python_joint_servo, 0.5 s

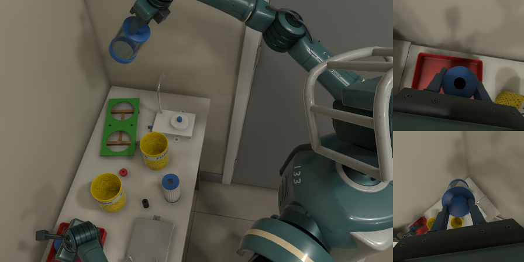R joints 111 4 -83 33 86 -81 -152, 693 -74 484, 52 12 -85, 7 -99 -10, 43. L joints 38 55 -46 82 -138 61 48, 567 451 80, 48 20 -85, 41 -91 1, 56. Torso joints 460. Base. Camera 89 439 1106, 34 -44 -83, -78 -62 1
right.servo_j([1.936, 0.065, -1.456, 0.582, 1.495, -1.417, -2.647])
right.gripper.move(0.043)
left.servo_j([0.663, 0.967, -0.798, 1.423, -2.415, 1.063, 0.835])
left.gripper.move(0.056)
torso.move(0.460)
base.move(0.000, 0.000, 0.000)

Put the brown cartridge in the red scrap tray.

right.servo_j([1.937, 0.068, -1.456, 0.588, 1.494, -1.416, -2.644])
right.gripper.move(0.033)
left.servo_j([0.656, 0.965, -0.799, 1.418, -2.414, 1.053, 0.837])
left.gripper.move(0.076)
